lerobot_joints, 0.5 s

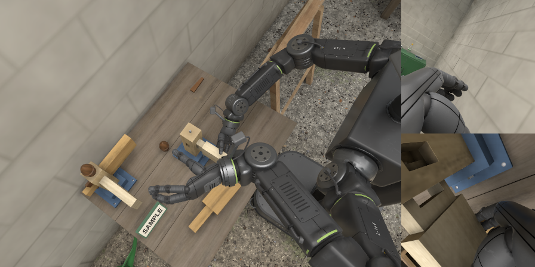R joints 68 2 -97 74 112 -34 120, 422 249 147, -29 96 0, 8 3 -100, 78, tips 3 -9 103, 17 83 104, 0 82 110, -17 80 103, -26 96 80. L joints 25 137 -13 141 -145 77 5, 421 447 579, 97 21 -14, 18 -95 -25, 81, tips 13 10 103, 18 -89 104, 3 -90 105, -11 -90 102, -24 -88 86. Torso joints 761. Base. Camera 256 499 1147, 25 -27 -93, -82 -57 -6
{"right_j1.pos": 67.6, "right_j2.pos": 2.0, "right_j3.pos": -97.0, "right_j4.pos": 73.6, "right_j5.pos": 112.1, "right_j6.pos": -34.2, "right_j7.pos": 119.8, "right_grip.pos": 97, "right_thumb_x.pos": 3.2, "right_thumb_y.pos": -8.6, "right_thumb_z.pos": 102.6, "right_index_x.pos": 17.4, "right_index_y.pos": 82.9, "right_index_z.pos": 104.1, "right_middle_x.pos": -0.4, "right_middle_y.pos": 81.9, "right_middle_z.pos": 109.7, "right_ring_x.pos": -17.0, "right_ring_y.pos": 80.0, "right_ring_z.pos": 103.0, "right_little_x.pos": -26.0, "right_little_y.pos": 96.3, "right_little_z.pos": 79.6, "left_j1.pos": 24.7, "left_j2.pos": 137.1, "left_j3.pos": -13.1, "left_j4.pos": 140.7, "left_j5.pos": -145.4, "left_j6.pos": 76.6, "left_j7.pos": 4.9, "left_grip.pos": 100, "left_thumb_x.pos": 12.7, "left_thumb_y.pos": 10.3, "left_thumb_z.pos": 103.3, "left_index_x.pos": 17.7, "left_index_y.pos": -89.0, "left_index_z.pos": 104.3, "left_middle_x.pos": 3.4, "left_middle_y.pos": -89.5, "left_middle_z.pos": 105.3, "left_ring_x.pos": -10.5, "left_ring_y.pos": -90.1, "left_ring_z.pos": 102.1, "left_little_x.pos": -23.6, "left_little_y.pos": -87.9, "left_little_z.pos": 85.7, "t1.pos": 760.6, "forward.pos": 0.0, "left.pos": 0.0, "turn_left.pos": 0.0}

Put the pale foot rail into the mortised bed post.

{"right_j1.pos": 66.8, "right_j2.pos": 1.0, "right_j3.pos": -94.9, "right_j4.pos": 69.6, "right_j5.pos": 113.7, "right_j6.pos": -37.0, "right_j7.pos": 116.5, "right_grip.pos": 78, "right_thumb_x.pos": 4.2, "right_thumb_y.pos": 23.0, "right_thumb_z.pos": 105.6, "right_index_x.pos": 17.4, "right_index_y.pos": 69.7, "right_index_z.pos": 105.6, "right_middle_x.pos": 0.1, "right_middle_y.pos": 73.7, "right_middle_z.pos": 110.1, "right_ring_x.pos": -16.1, "right_ring_y.pos": 65.8, "right_ring_z.pos": 103.0, "right_little_x.pos": -23.3, "right_little_y.pos": 96.7, "right_little_z.pos": 79.2, "left_j1.pos": 24.7, "left_j2.pos": 137.1, "left_j3.pos": -13.1, "left_j4.pos": 140.7, "left_j5.pos": -145.4, "left_j6.pos": 76.6, "left_j7.pos": 4.9, "left_grip.pos": 100, "left_thumb_x.pos": 12.7, "left_thumb_y.pos": 10.3, "left_thumb_z.pos": 103.3, "left_index_x.pos": 17.7, "left_index_y.pos": -89.0, "left_index_z.pos": 104.3, "left_middle_x.pos": 3.4, "left_middle_y.pos": -89.5, "left_middle_z.pos": 105.3, "left_ring_x.pos": -10.5, "left_ring_y.pos": -90.1, "left_ring_z.pos": 102.1, "left_little_x.pos": -23.6, "left_little_y.pos": -87.9, "left_little_z.pos": 85.7, "t1.pos": 760.6, "forward.pos": -0.1, "left.pos": -0.1, "turn_left.pos": 0.0}
